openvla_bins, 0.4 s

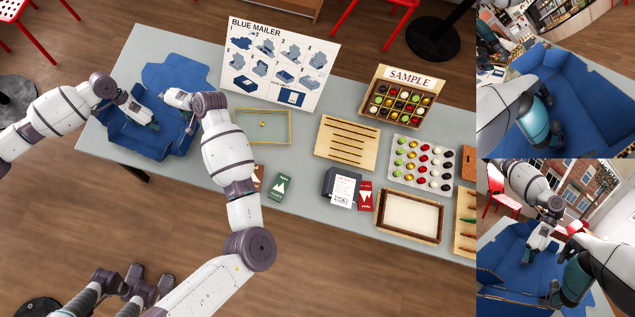R -229 -182 1095, -17 17 97, -80 -60 -3, 25, tips 24 26 133, 25 90 135, 9 54 93. L -382 -135 1220, -2 29 96, -93 -36 9, 22, tips 24 -29 131, 25 -88 132, 9 -54 88. Base. Camera 1936, 2 -29 -96

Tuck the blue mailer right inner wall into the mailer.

152 101 172 125 116 88 55 128 128 128 128 128 128 128 128 128 128 128 128 128 128 128 53 128 128 128 128 128 128 128 128 130 128 128 128
